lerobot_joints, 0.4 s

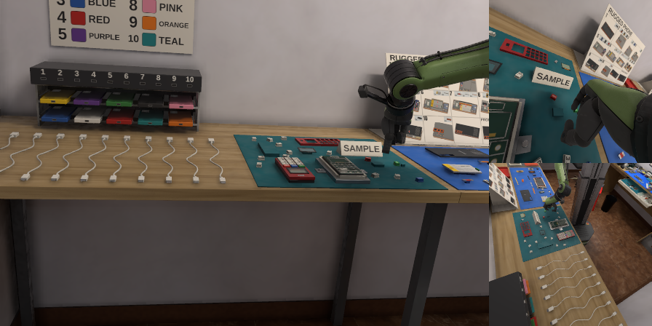R joints -20 34 93 -88 117, 240 -468 44, -1 1 -100, -33 -94 -1, 13, tips 17 27 106, 17 67 108, 6 44 74, -10 40 66. Torso joints 864. Base. Camera 564 665 355, 3 -95 -31, -100 -5 7
{"j1.pos": -20.4, "j2.pos": 34.0, "j3.pos": 93.3, "j4.pos": -88.3, "j5.pos": 116.9, "grip.pos": 14, "thumb_x.pos": 17.3, "thumb_y.pos": 27.2, "thumb_z.pos": 106.2, "index_x.pos": 17.2, "index_y.pos": 67.0, "index_z.pos": 108.1, "middle_x.pos": 6.2, "middle_y.pos": 43.5, "middle_z.pos": 73.9, "ring_x.pos": -10.0, "ring_y.pos": 40.2, "ring_z.pos": 65.8, "t1.pos": 864.0, "forward.pos": 0.0, "left.pos": 0.0, "turn_left.pos": 0.0}

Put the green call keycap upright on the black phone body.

{"j1.pos": -26.7, "j2.pos": 38.6, "j3.pos": 94.0, "j4.pos": -80.8, "j5.pos": 105.1, "grip.pos": 14, "thumb_x.pos": 17.3, "thumb_y.pos": 27.2, "thumb_z.pos": 106.2, "index_x.pos": 16.8, "index_y.pos": 67.6, "index_z.pos": 108.0, "middle_x.pos": 6.2, "middle_y.pos": 43.9, "middle_z.pos": 73.7, "ring_x.pos": -10.0, "ring_y.pos": 40.2, "ring_z.pos": 65.9, "t1.pos": 864.0, "forward.pos": -0.1, "left.pos": 0.0, "turn_left.pos": 0.0}
